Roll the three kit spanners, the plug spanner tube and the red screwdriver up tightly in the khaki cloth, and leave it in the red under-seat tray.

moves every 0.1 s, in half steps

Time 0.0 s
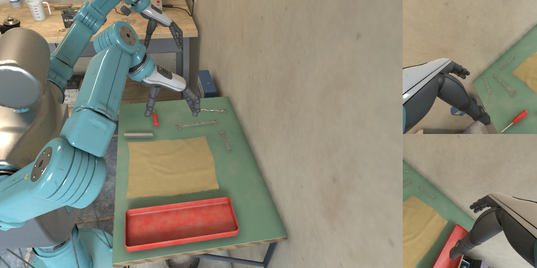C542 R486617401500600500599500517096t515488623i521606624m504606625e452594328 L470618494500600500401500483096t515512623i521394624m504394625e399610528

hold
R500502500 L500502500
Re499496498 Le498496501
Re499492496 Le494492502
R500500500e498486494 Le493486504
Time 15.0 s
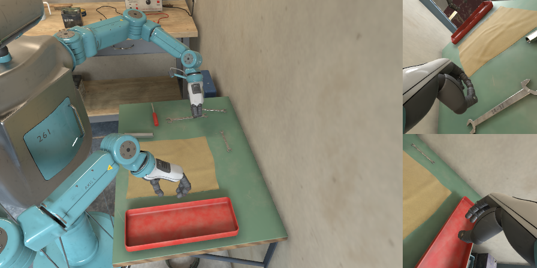C542 R485668376500600500599500515033t515523624i521571625m504571625e416632315 L499687485501600500472500596000t518461606i520449608m506457572e436619543

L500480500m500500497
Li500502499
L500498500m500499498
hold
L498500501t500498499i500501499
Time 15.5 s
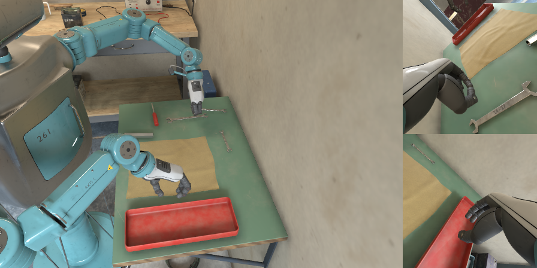C542 R485668376500600500599500515033t515523624i521571625m504571625e416632315 L499685485500600500472500596000t518461606i519449608m506456569e436619543

L490502509t500502500i500497500m500500501
L479502519500502500500t500508500i499489500m500500502
L467502531500504500500t500511501i498485500m500500502
L458504535t500510500i498487500m500500502
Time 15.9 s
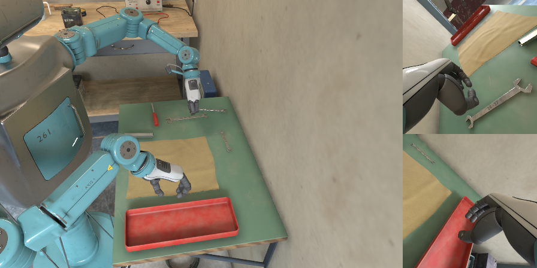C542 R485668376500600500599500515033t515523624i521571625m504571625e416632315 L495685488500600500473500596004t518467607i519440608m506456570e432619546

L464504532501502502500i499494500m500500504
L473502523501502502500
L487502512
Lm500500501
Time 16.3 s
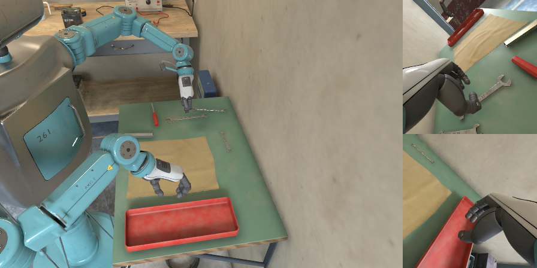C542 R485668376500600500599500515033t515523624i521571625m504571625e416632315 L489686493500600500474500597013t518473606i518434608m506456574e425619549

L500500500
hold
L500502500
L500516500
L500532500500498500500
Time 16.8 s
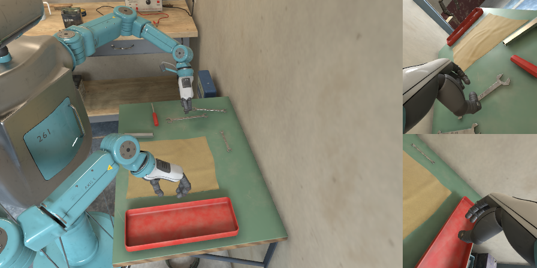C542 R485668376500600500599500515033t515523624i521571625m504571625e416632315 L489688494500600500474500597013t518473606i518434608m506456574e426619549

L500546500500496500500
L498550501
L498544501
L498534501499498498500
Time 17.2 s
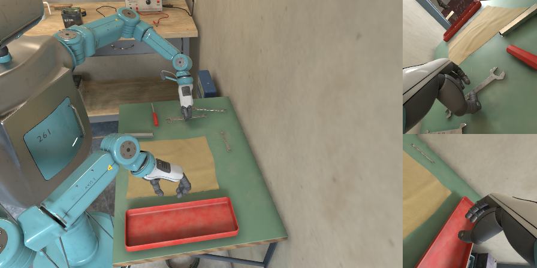C542 R485668376500600500599500515033t515523624i521571625m504571625e416632315 L489698494500600500472500596013t518473606i518434608m506456574e428620547

L500524500
L500516500500500500500
L500510500
hold
hold
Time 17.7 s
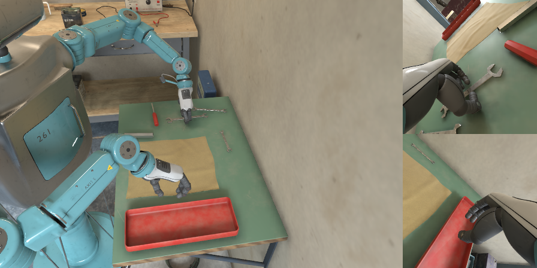C542 R485668376500600500599500515033t515523624i521571625m504571625e416632315 L489701493500600500472500596013t518473606i518434607m506456574e429621547

Lt500495500i500504501
hold
Li500504500
Li501505500
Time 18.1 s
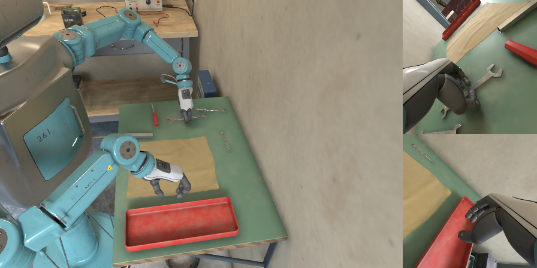C542 R485668376500600500599500515033t515523624i521571625m504571625e416632315 L489701493500600500472500596006t518468606i518438607m506456574e429621547

Lt500498500
Li501504501
Lt500497500i500504501
Lt500497500i500504501
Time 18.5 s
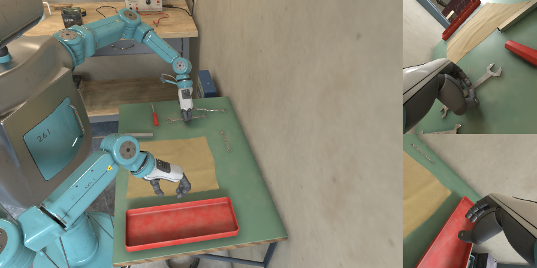C542 R485668376500600500599500515033t515523624i521571625m504571625e416632315 L489700493500600500472500596002t518466607i519442608m506456574e429621547

Lt500502500i500502500
Lt500500499i500501499m500500499
Lt500498498i500503498m500500497
hold
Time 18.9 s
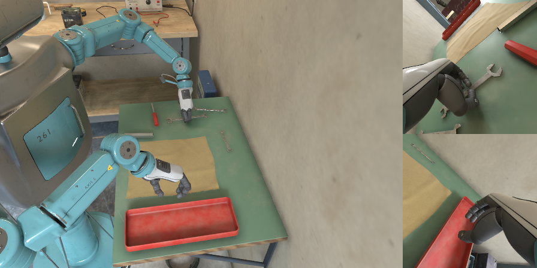C542 R485668376500600500599500515033t515523624i521571625m504571625e416632315 L489701493500600500472500596002t518466606i519443607m506456572e429621547

L501498502t500497499m500500497
L501492502t500497499m500500497
L501482502i501504499m500500497
L500472500t501496498i501504498m500500497
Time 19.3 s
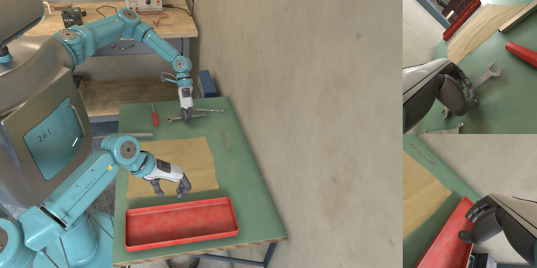C542 R485668376500600500599500515033t515523624i521571625m504571625e416632315 L489698494500600500472500596002t518466606i519443608m506456569e428621547

L500460500
L500450500m500500497
L500446500
L500454500t500496498m500500497
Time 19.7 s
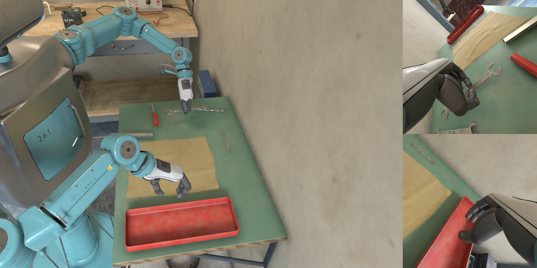C542 R485668376500600500599500515033t515523624i521571625m504571625e416632315 L489688494500600500472500596002t518466606i519443608m506456566e425619549

L500470500
L500488500
hold
hold
hold
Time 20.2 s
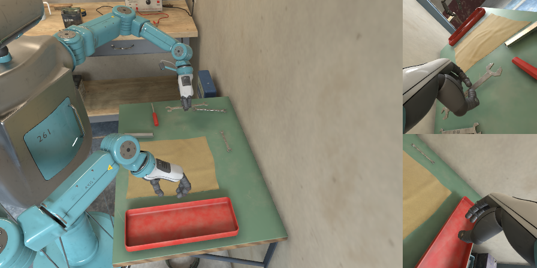C542 R485668376500600500599500515033t515523624i521571625m504571625e416632315 L489685494500600500472500596002t518466606i519443608m506456564e425619549

L499500477500486500500
L500500452500470500500
L501500433500458500500
L501500425500450500500
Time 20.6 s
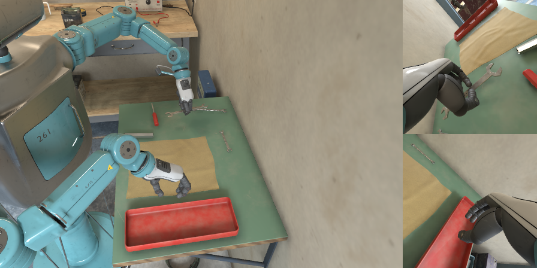C542 R485668376500600500599500515033t515523624i521571625m504571625e416632315 L489685485500600501455499589002t518466606i519443608m506456564e426619549

L499500421500448500500
L501498420498448501500
L501498418498448499500
L501498414499444498500e570508454
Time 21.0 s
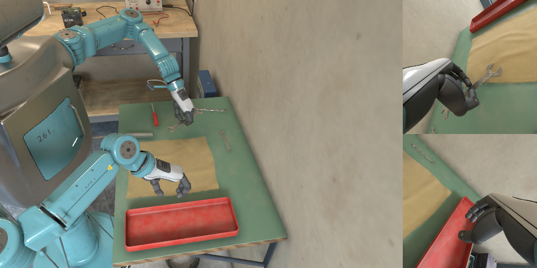C542 R485668376500600500599500515033t515523624i521571625m504571625e417632315 L489685468499600501425499566002t518466606i519443608m506456564e434620544

L502498410499440498500
L506496408499440498500
L504500409498440499500
L502500410498440499500
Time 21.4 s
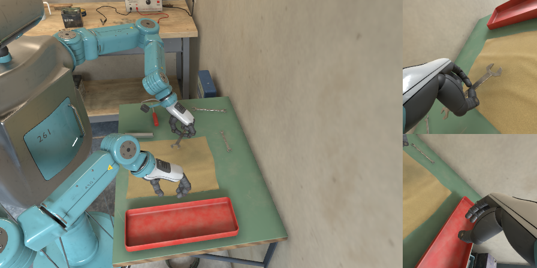C542 R485668376500600500599500515033t515523624i521571625m504571625e417632315 L490685449500600500404500529002t518466606i519443608m506456564e453624527

L503500412500440500500e576522377
L501502414500442500500e563518367
L501516427500452500500
L498540452500470500500
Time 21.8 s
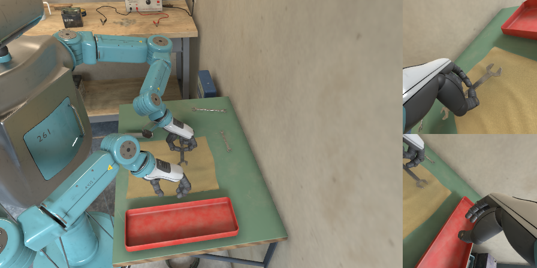C542 R485668376500600500599500515033t515523624i521571625m504571625e416632315 L490687431500600500401500489002t518466606i519443608m506456564e466629501

L499554477500484500500
L500554494
R500500500 L499542498
L500530500
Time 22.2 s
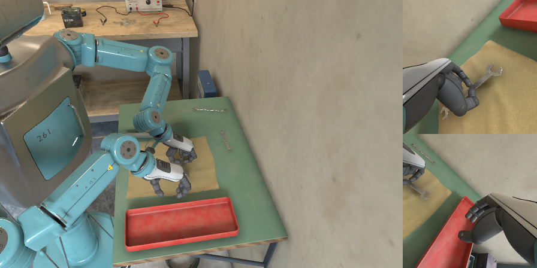C542 R485668376500600500599500515033t515523624i521571625m504571625e416632315 L490697428500600500402500482002t518466606i519443608m506456564e466636496

L500518500
hold
hold
hold
L500500500t500498499i500502499
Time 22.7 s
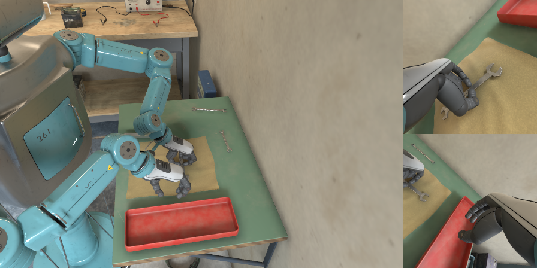C542 R485668376500600500599500515033t515523624i521571625m504571625e416632315 L490700428500600500402500482002t518466606i519443608m506456564e465637496

L500502500t500500499i500501500
Lt500501500i500499500
Lt500502500i500498500
Lt500503501i500497500
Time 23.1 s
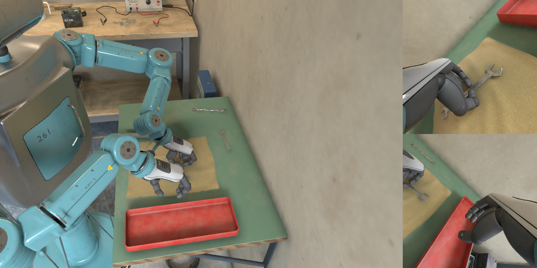C542 R485668376500600500599500515033t515523624i521571625m504571625e416632315 L490700428500600500402500482003t518467606i519442608m506456564e465637496

L500498500t500505500i499494500m500500502
L500480500t500506501i499492500m500501506e504484501
L501458502t499503500m500500506e507472504
L502440508500504500500m500500506
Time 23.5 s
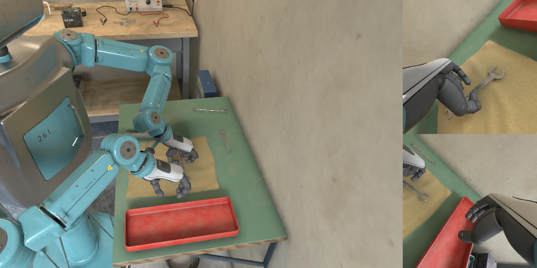C542 R485668376500600500599500515033t515523624i521571625m504571625e416632315 L490696428500600500402500482012t518473607i518435608m506457569e466634496

L505436517500512500500m500500505
L514454546500530500500
L520480573500546500500
L524494589500554500500
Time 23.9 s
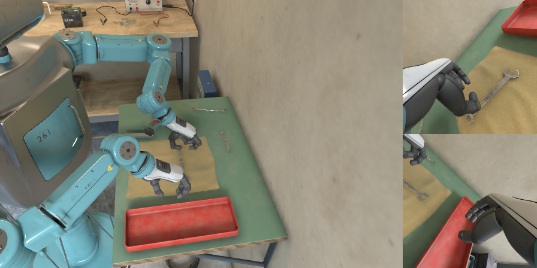C542 R485668376500600500599500515033t515523624i521571625m504571625e416632315 L493686437500600500400500502013t517473607i518433608m506457574e462628511

L525500591500556500500e436470613
L526500588500556500500
L526500588500556500500
L524502589501556502500
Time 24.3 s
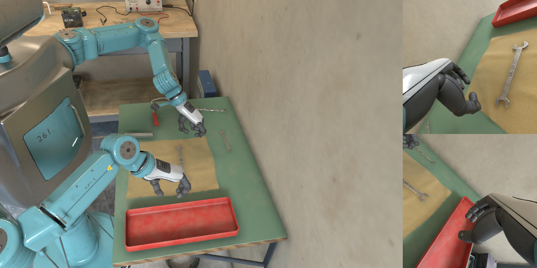C542 R485668376500600500599500515033t515523624i521571625m504571625e416632315 L498686456500600500409500542013t517473607i518433608m506457574e448622533

L524500587500556500500
L525500582500554500500
L526500580500550500500
L525500578500550500500
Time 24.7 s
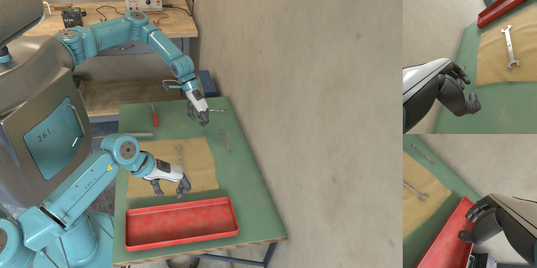C542 R485668376500600500599500515033t515523624i521571625m504571625e416632315 L503686474499600500432499573013t517473607i518433608m506457574e438620541

L523500579500552500500
L522500579500554500500
L523500583500556500500
L525500584500556500500
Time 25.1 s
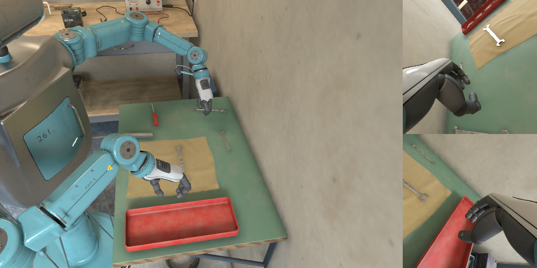C542 R485668376500600500599500515033t515523624i521571625m504571625e416632315 L508686492499600500464499593013t517473607i518433608m506457574e439621541

L525500582499554498500
L522500573499548498500e544506460
L518500561502540499500
L513500542502528499500
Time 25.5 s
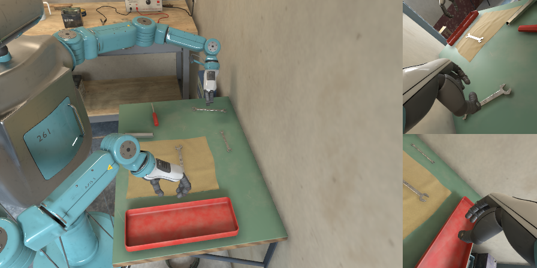C542 R485668376500600500599500515033t515523624i521571625m504571625e416632315 L513686508500600499498501600013t517473607i518433608m506457574e448623533

L506502519
hold
hold
hold
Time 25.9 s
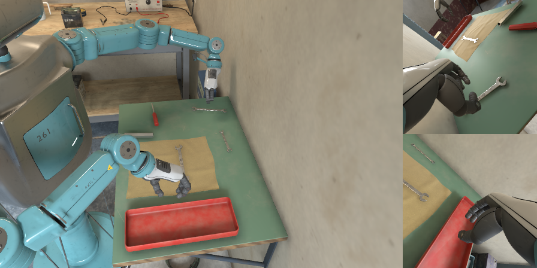C542 R485668376500600500599500515033t515523624i521571625m504571625e416632315 L514686510500600499504501600013t517473607i518433608m506457574e450624530

L499516498
L498534499
L497548497500498500500
L499550496500496500500
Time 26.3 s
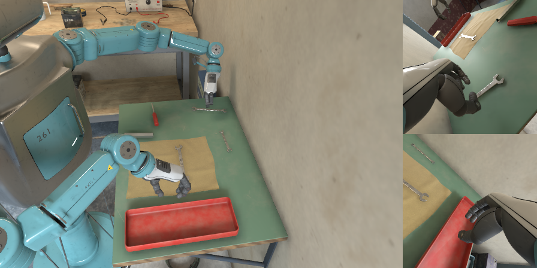C542 R485668376500600500599500515033t515523624i521571625m504571625e416632315 L513692510500600500503500600013t517473607i518433608m506457574e450626529

L499544498
L500534500
L500524500
L500516500
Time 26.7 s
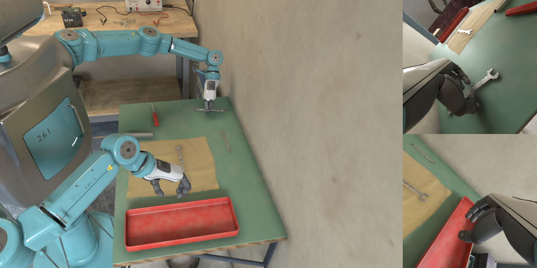C542 R485668376500600500599500515033t515523624i521571625m504571625e416632315 L513700509500600500502500600013t517473607i518433608m506457574e451630527

L500508500
L500504500
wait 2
Lt500495500i500505501
hold
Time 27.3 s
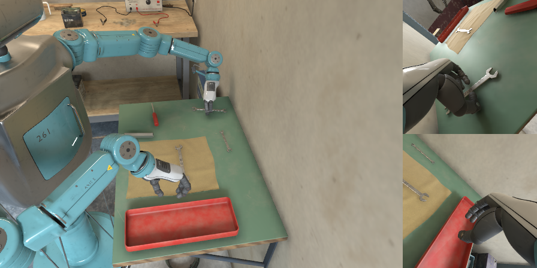C542 R485668376500600500599500515033t515523624i521571625m504571625e416632315 L513700509500600500502500600011t517472606i518434607m506457574e451631527

hold
Li501505500
Li501505500
Lt500498500i500505500
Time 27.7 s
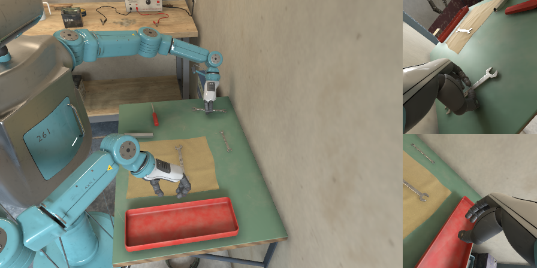C542 R485668376500600500599500515033t515523624i521571625m504571625e416632315 L513700509500600500502500600004t517467606i519441607m506457574e451631527

Lt500497500i500504500
Lt500497500i500504501
Li500504501
Lt501500499i500501499
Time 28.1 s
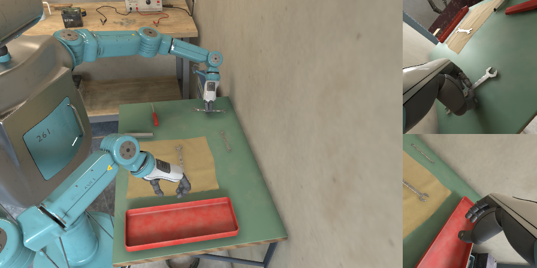C542 R485668376500600500599500515033t515523624i521571625m504571625e416632315 L513700509500600499502501600000t517466607i519444608m507457574e451631527

Lt501498498i501502498m500500498
Lm500500497
L499500502t500496499i500503499m500500497
L499492502m500500497
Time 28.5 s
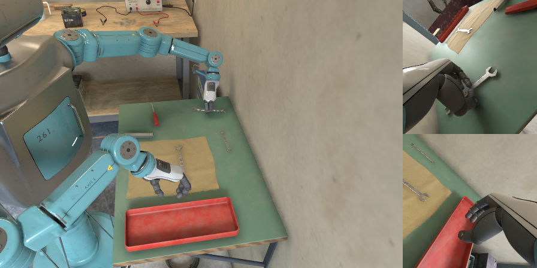C542 R485668376500600500599500515033t515523624i521571625m504571625e416632315 L513700509500600500502500600000t518465606i519444607m507457571e451631527

L500482500m500500497
L502472499i501504498m500500497
L500462500
L500450500i501505498m500500497
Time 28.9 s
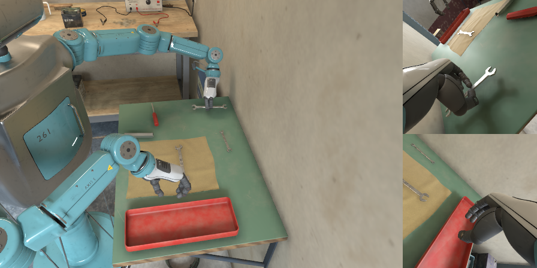C542 R485668376500600500599500515033t515523624i521571625m504571625e416632315 L513695509500600500502500600000t518465606i519444608m507457568e450628529

L500446500e494470514
L498454501
L500470500m500499498
L500486500
